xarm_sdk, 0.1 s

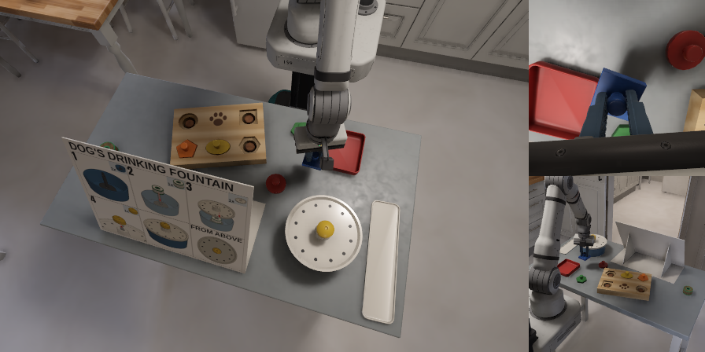R 501 113 93, 0 1 -100, 39 -92 -1, 21. Base. Camera 831 103 761, -34 -14 -93, -28 96 -5
arm.set_servo_cartesian([501.4, 112.7, 93.1, -179.6, -0.1, 22.7])
arm.set_gripper_position(159)
base.move(0.0, 0.0, 0.0)

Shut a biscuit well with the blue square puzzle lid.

arm.set_servo_cartesian([479.4, 66.0, 94.6, -180.1, 0.4, 27.5])
arm.set_gripper_position(112)
base.move(0.1, 0.0, 0.0)
